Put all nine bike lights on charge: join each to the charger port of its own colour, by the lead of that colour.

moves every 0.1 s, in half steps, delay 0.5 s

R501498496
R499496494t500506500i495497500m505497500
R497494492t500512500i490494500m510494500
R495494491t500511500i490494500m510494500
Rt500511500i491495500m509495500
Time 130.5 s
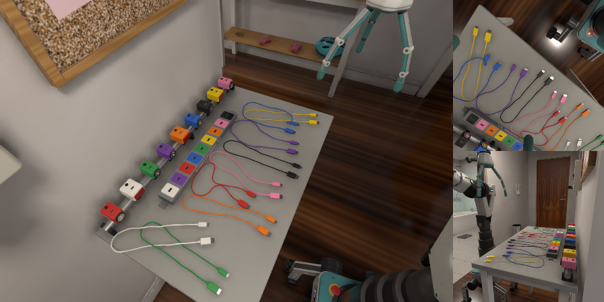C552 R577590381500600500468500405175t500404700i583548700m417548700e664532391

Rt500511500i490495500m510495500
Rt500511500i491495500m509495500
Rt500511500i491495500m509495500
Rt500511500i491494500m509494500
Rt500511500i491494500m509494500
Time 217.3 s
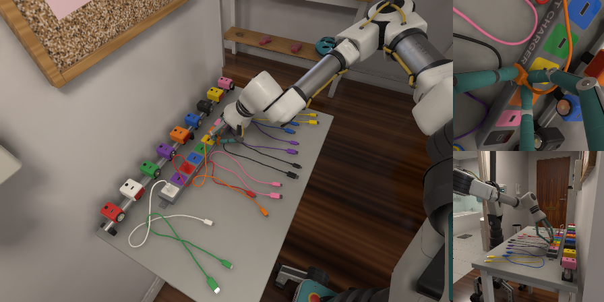C552 R485660391455586525425448541007t500479699i505500700m497499700e600576408

R505436550484500472500t500509497i485494493m515494493e485452496
R489462560484500474500t500510497i484493493m517493492e459460496
R474488560486500476500t500511497i482493492m518492492
R468512547491500481500t500511497i481492492m519491491
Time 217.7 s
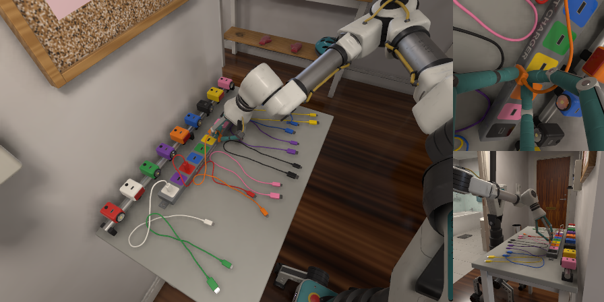C552 R487655391459588523422453542006t500480699i505500700m497499700e601574408

R472524532494500487500t500512496i480491490m521490490
R482520515t500513496i478490490m522490489
Rt500514495i477490489m523489488
Rt500515495i476489488m524488487
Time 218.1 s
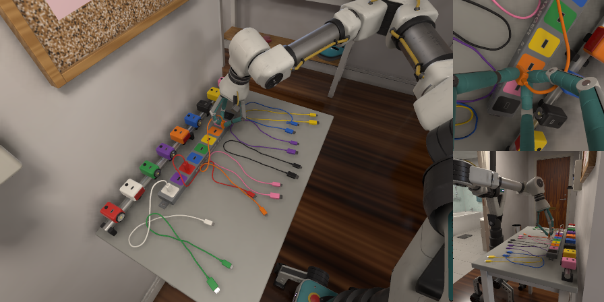C552 R489646398473595515416469545005t500481698i505500700m497499700e598566407

R502498498502500502500t500516495i475488487m526487487
Rt500517495i473487487m527487486
Rt500518494i472487485m528486485
Rt500519494i471486485m529485484
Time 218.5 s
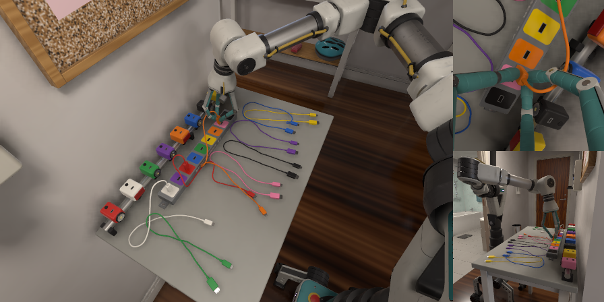C552 R485649405482598510414480547004t500482698i504500700m497499700e589564406

R499498494500502502500t500520493i469485484m530484483
R497502490499502506500t500521493i468484483m532484482
R494508485500504512500t500522492i467484482m533483481
R493514481499504518500t500523492i466483481m534482480
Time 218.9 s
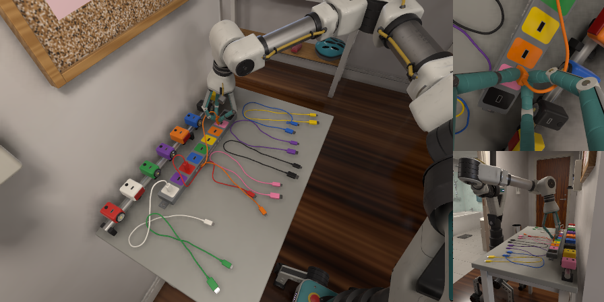C552 R484649405482598510414479546004t500482698i504500700m497499700e589565406

R493518481499506522500t500524491i465482480m535482479
R496516484499504520500t500525491i464482479m536481478
R499512490500504514500t500526490i462481478m538480477
R499506496499502508500t500527489i461480476m539480475
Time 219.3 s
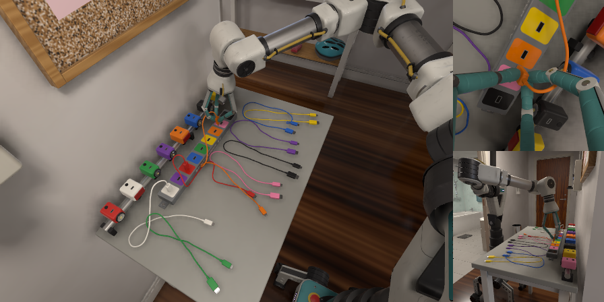C552 R484649405480598510415478547003t500483698i504500700m497499700e589565407

R500506500i460480475m540479474
R500504500t500528488i459479474m541478473
R500504500
R500504498
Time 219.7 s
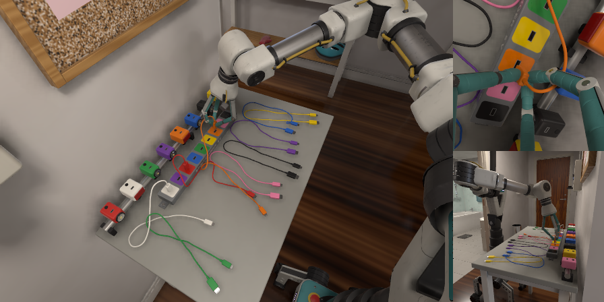C552 R482652402470595510419469550003t500483698i504500700m498500700e594568407

R502504498t500528489
hold
hold
R499500496
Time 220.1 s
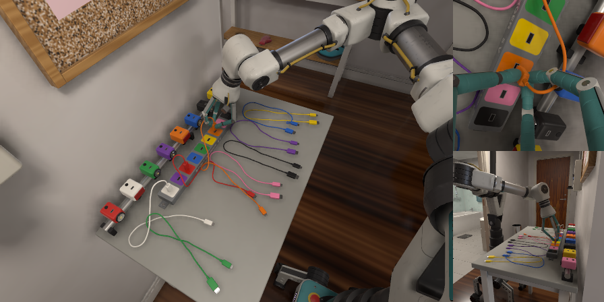C552 R482654402467594510421466551002t500484697i504500700m498500700e596570407

hold
hold
R498498498497500492500t500536484i450473464m550472463
R498498500492500487500t500537483i449472462m551472461
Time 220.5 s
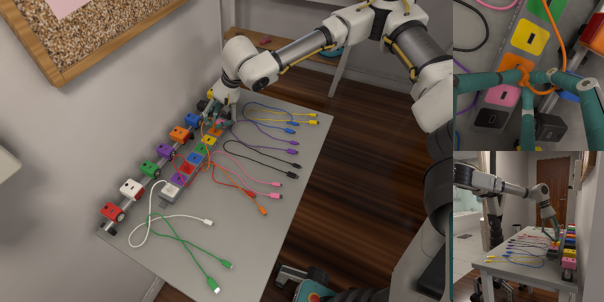C552 R482655402467594510421467551002t500485697i504500700m498500700e596570408

R498498498492500487500t500537482i448472461m552471460
R499500496t500538482i447472460m552471459
R505504495
R507510495
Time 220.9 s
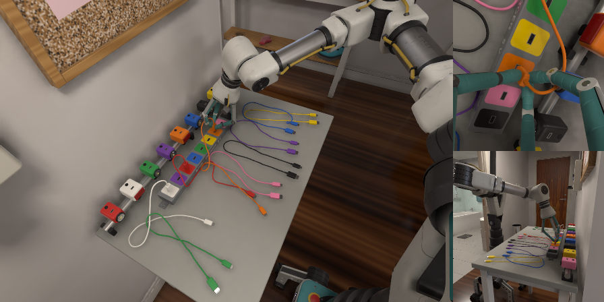C552 R482655402467594510420467551002t500485697i504500700m498500700e595570408

R509518495
R509522495
R510524497e498504500
R510522497t500536483
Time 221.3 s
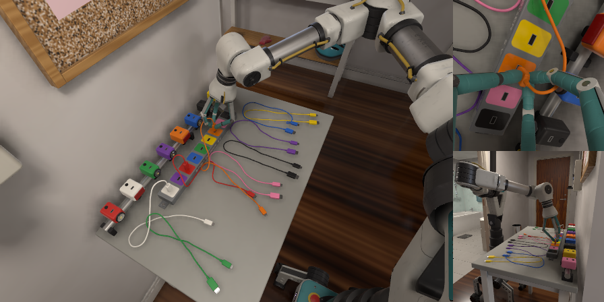C552 R482655402473596507419474552001t500486696i504501700m498501700e592569407

R508518497
Ri447470460
hold
R508514497499500496500
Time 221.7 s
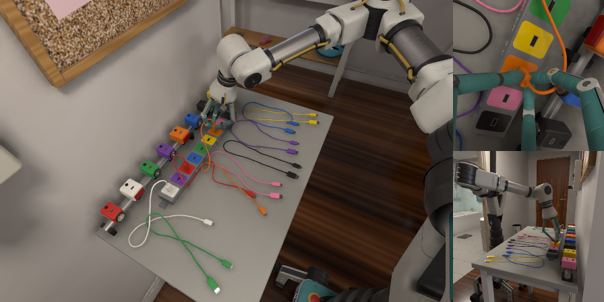C552 R482656402472596507419473552000t500487696i504501700m498502700e592570407

hold
hold
hold
R502506498t500531486i452473465m547472465
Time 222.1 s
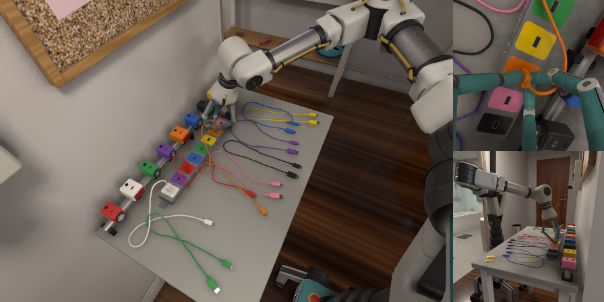C552 R482657402472596507419473551000t500488695i504502700m498502700e592569407

R498496498t500516495i474486484m524485484
R496494499t500498502i503502497m494502497
Rt500492504i514509500m483508500
R498494498t500492503i516509501
R500492498t500493503i515509502m489506502
R501486496t500498501
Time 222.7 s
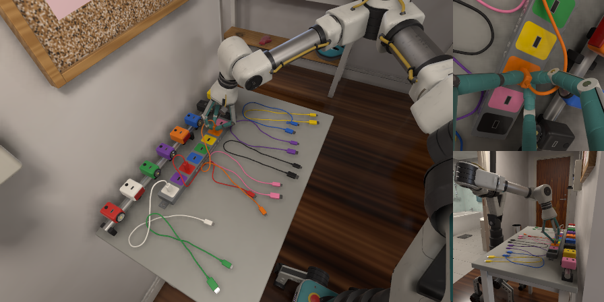C552 R482657402473596507419473551000t500488695i504502700m499502700e592569407

R501478496t500501500m499501500
R503466495t500502499
R505454493i500501500
R510436486i499500501
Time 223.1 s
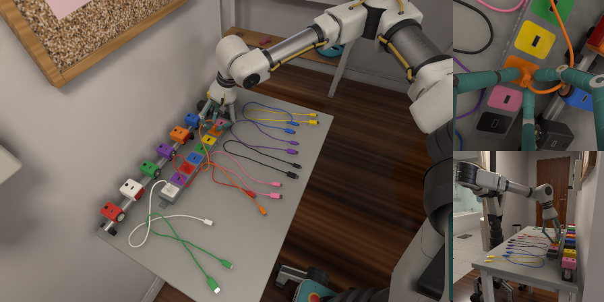C552 R482657402474596506418474552025t500480699i516509699m485509699e591569407

R519424475i498499500
R530416453497498496500i498499500
R539416434495496491500i497498500e515466494
R545426419491492481500e495460493
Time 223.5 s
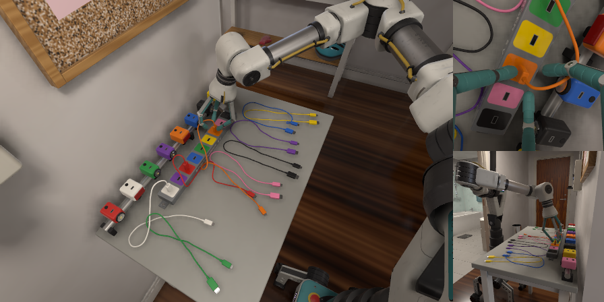C552 R482654402474596506418474552033t500478700i523513699m481511700e591568407

R546440414488488471500e476458491
R546454410485486466500e460460490
R543464409482486462500
R545474407484486462500
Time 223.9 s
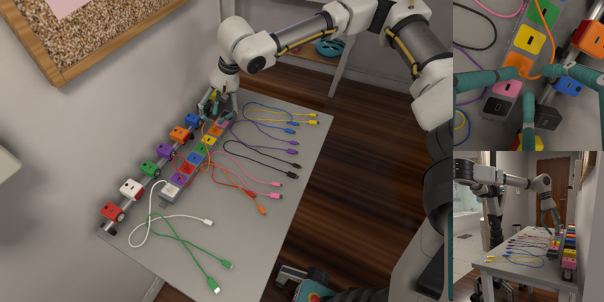C552 R485643399474596506418474551032t500479700i521512700m481511700e595565407

R545480407484486462500
R547488406486486462500
R547494406486486462500
R549502406486486462500e443482484
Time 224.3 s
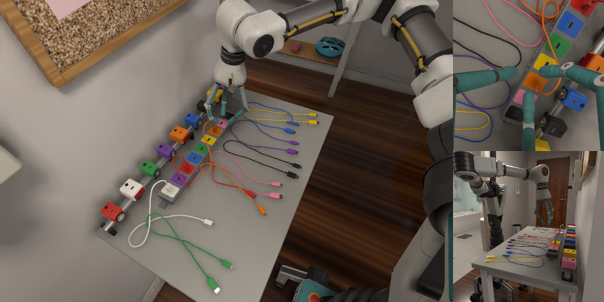C552 R495632383489599498412492547030t500479700i519511700m481511700e590556405

R549508406486486462500
R549514406488486461500
R549522408488484461500
R550532410490486461500
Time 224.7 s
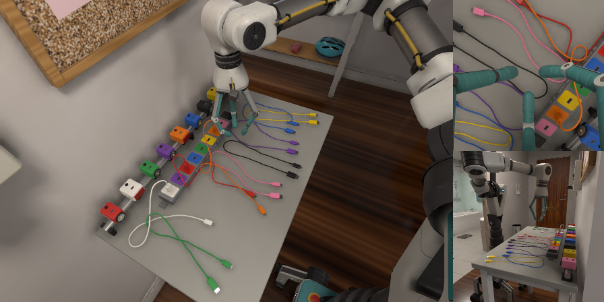C552 R503629368509599490409512540030t500479700i519511700m481511700e583553403

R550540414490486461500
R549552420490486461500e422528475
R546564429493486463500
R539572446493488467500
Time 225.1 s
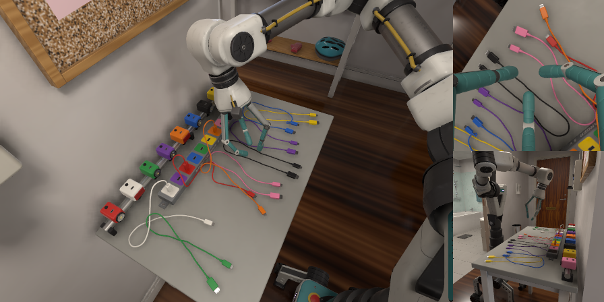C552 R513630353532593485412535531030t500479700i519511700m481511700e572550400

R533574461496490470500
R525568478495492479500
R518556487498494486500
R511534494
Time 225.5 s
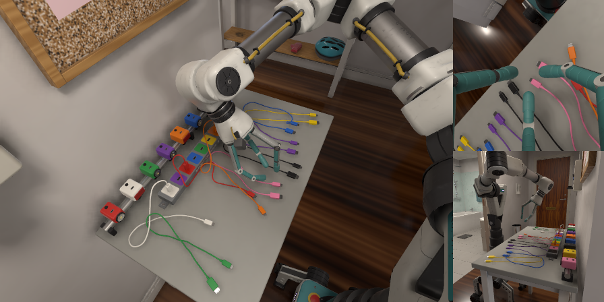C552 R523636338554583484420556521030t500479700i519511700m481511700e559553396

R506516497
R502502498500500500500
hold
hold
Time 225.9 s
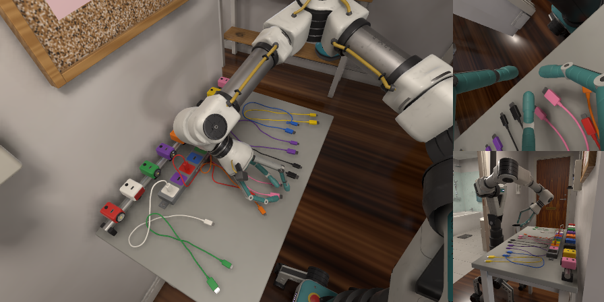C552 R530647331570570486431571514030t500479700i519511700m481511700e547561391

R499504506t500502500i498499500m502499500
R498510514t500504499i494496498m505497499
R496520525t500501500i499499500m502499500
R492530531
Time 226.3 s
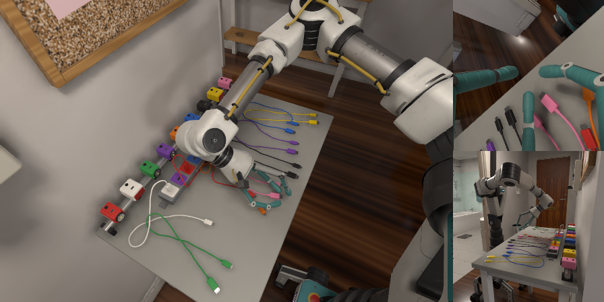C552 R531652330572568487433573513030t500479700i519511700m481511700e545565391

R492538531
R494544527
R494544517e496524501
R497542508e494522499
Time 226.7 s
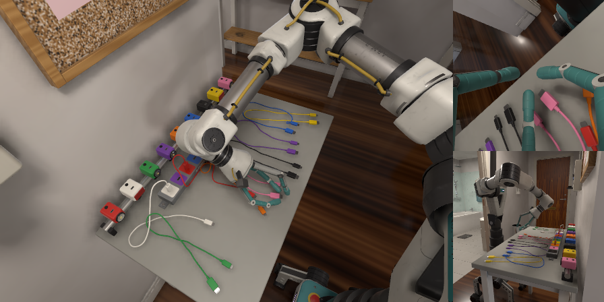C552 R531653332572568487433573513023t500482699i515508699m484509699e546565391

R498532502e496514499
R502522498500502500500
hold
hold
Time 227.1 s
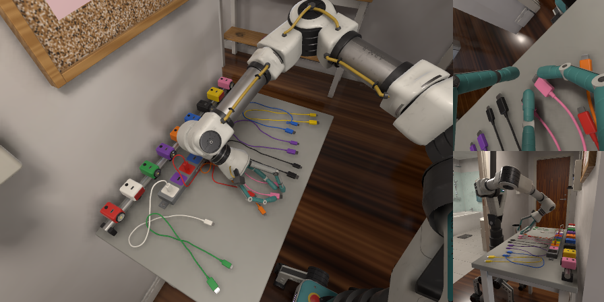C552 R530661338572568486433573513026t500481699i517509700m484510699e546570392

R500500498
Rt500503500i497500500m502500500
R502500498t500505500i495499500m504499500
R502500498t500505500i495499500
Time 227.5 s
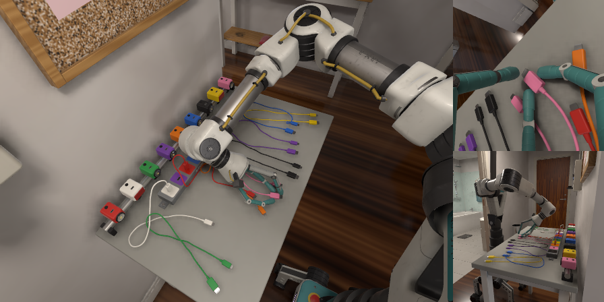C552 R529665338572568486433573513025t500481699i517509700m484509699e545572392

Rt500505500i495498500m504499500
Rt500505500i500501500m499502500
Rt500505500
Rt500505500
Rt500505500
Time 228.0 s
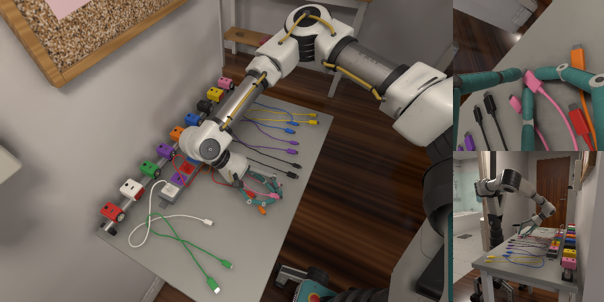C552 R529666338572568486433573513018t500485699i514507700m486507699e545572392

Rt500505500
Rt500501499i496499499m503500500
Rt500504498i491496497m508497498
Rt500508496i485493494m514494495
